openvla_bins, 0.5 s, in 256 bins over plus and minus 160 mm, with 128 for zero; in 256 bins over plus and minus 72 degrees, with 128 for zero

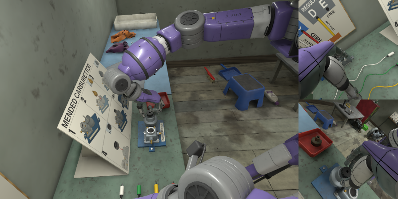R 3 51 744, 6 76 65, 92 -29 26, 34, tips 15 22 125, 24 71 125, 6 72 125, -10 40 66. L -16 250 360, 6 76 65, 100 -6 -2, 96, tips 15 12 123, 21 -106 124, 4 -106 125, -13 -107 122. Camera 623, -6 -76 -65

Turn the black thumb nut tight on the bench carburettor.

127 127 128 128 128 127 65 128 132 128 129 124 128 128 124 128 128 128 128 128 128 128 128 128 128 255 128 128 128 128 128 128 128 128 128 128 128 128
